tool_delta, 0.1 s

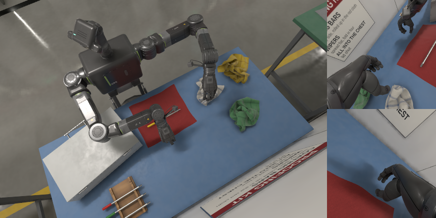R -32 1087 264, -1 100 0, 47 0 -88, 26, tips 14 27 124, 24 67 126, 7 67 125, -10 41 66, -22 39 60. L 178 977 498, -1 100 0, -5 0 100, 60, tips 15 -9 124, 21 -84 126, 4 -85 125, -12 -85 122, -27 -83 111. Base. Camera 2019, -6 92 38, 100 6 0

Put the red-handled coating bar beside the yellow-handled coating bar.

R468540497499501499501t500500500i500499500m500500500r500500499l500500500 L500500500500500500499t500500500i500500500m500500500r500501500l499496499 B500500500
